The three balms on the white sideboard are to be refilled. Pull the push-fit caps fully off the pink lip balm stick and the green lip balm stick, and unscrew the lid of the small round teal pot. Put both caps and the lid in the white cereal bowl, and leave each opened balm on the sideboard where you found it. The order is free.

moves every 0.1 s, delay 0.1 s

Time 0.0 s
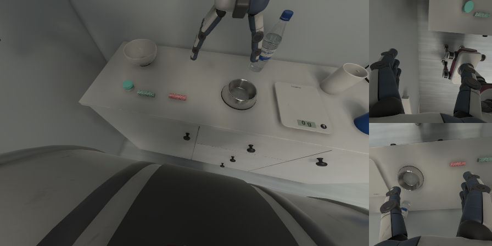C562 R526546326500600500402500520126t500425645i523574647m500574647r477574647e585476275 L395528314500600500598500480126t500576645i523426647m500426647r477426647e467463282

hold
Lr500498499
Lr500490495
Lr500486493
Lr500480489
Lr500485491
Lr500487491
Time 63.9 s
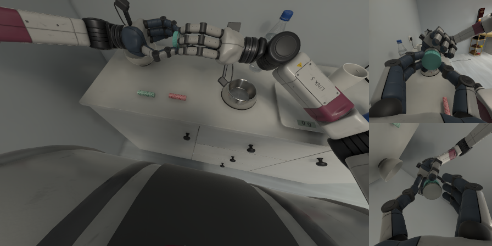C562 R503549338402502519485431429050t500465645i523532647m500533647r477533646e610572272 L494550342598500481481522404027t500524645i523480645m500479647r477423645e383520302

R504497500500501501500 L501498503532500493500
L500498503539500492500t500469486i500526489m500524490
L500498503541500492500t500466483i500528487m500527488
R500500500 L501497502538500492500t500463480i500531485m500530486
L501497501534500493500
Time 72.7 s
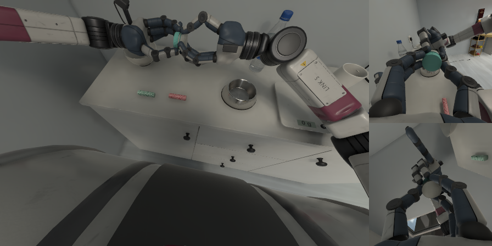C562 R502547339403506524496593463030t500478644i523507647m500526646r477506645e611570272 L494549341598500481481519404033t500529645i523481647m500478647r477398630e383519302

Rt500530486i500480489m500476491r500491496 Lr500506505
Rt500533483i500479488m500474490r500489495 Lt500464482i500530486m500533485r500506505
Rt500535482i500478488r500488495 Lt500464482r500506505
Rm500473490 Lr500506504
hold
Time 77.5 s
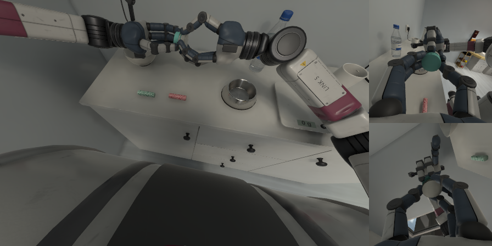C562 R501547339403506524497593463029t500479643i523510646m500526646r477502645e611570272 L494549341598502480481480404030t500525644i523483647m500478646r477423645e384516303

Li500531483m500534484
Lt500481493i500517493m500518494
L498500499499501500500t500499500i500501500m500501500
Ri500471484m500470487 L498500499498501499500t500501500i500499500m500499500
L498500499499501499500t500503500i500498500m500498500
L498500500t500503500i500498500m500497500
L496500501t500505500i500493499m500496500r500493497
L495500501i500491498m500496499r500484492
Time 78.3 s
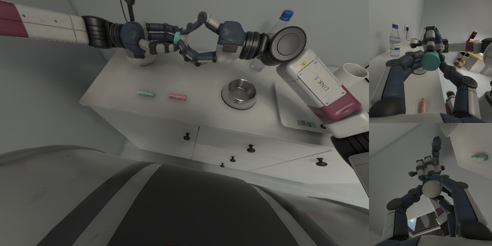C562 R501547339403506524497593463029t500479643i523509646m500526646r477502645e611570272 L493549341598501479480478405036t500528644i523478648m500474647r477423645e384516303

L495500501t500501500i500491498m500498499r500485492
L497500501t500500501i500496500r500484490
Li500500501r500489492
L500500500r500492493
Li500502500
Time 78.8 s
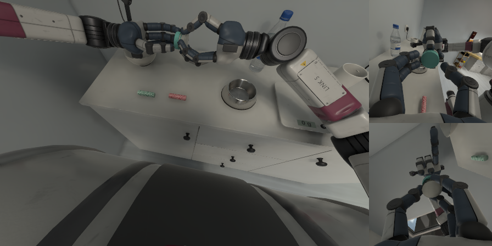C562 R502547339403506524496593463029t500479643i523509646m500526646r477502645e611570272 L491549341598500479480479404042t500531645i523469647m500471646r477401633e384516302

Rr500502501 Lr500496496
R500500500494501501500 L500500500504500499500t500502500i500499500m500498501r500496496
R500500500483501504500 L500500501513500497500r500496496
R500500501471502508500 L500501501523500494500m500499500
R500501501459503511500 L500501502531500491500
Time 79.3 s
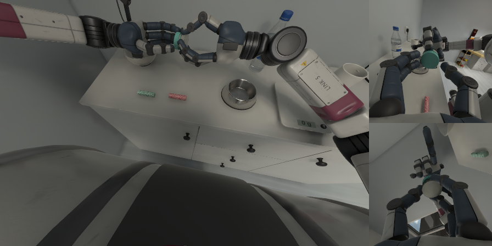C562 R502547339403506524494588452029t500479643i523509646m500526646r477502645e612569273 L492549341598500479479488403045t500532645i523470647m500469647r477402633e383517302

R501501501452503512500 L500501502535500490500
R501500501451503512500 L500500502537499489500
R500501500451503513500 L501499502538499489500r500496496
R500502500451503513500 L501499503538500490500
R500501500450503513500 L501499503537500490500
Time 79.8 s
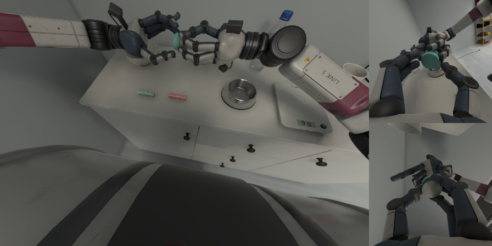C562 R502547340403506525477519405029t500479643i523509646m500526646r477502645e616562273 L492549342598496479484552416045t500532645i523470647m500469646r477402633e382524302

R500501500450503512500 L500499502537500489500
R500501499456503511500 L500498502534500490500r500496496
R501501500465502509500 L500498502527499492500
R500500500477501506500t500532484i500472483m500470486 L501499501517499495500
R500500500490501502500 L500500500508500498500
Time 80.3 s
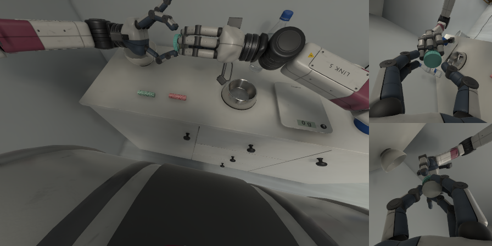C562 R502548340403506525477438425029t500479643i523509646m500526646r477502645e618553274 L492549343597494476497593464045t500532645i523470647m500469646r477403634e382529303

hold
R500500499500500500500 Lr500496496
hold
L501501500495501501500t500499500m500501500r500495495
L501502499487502501500
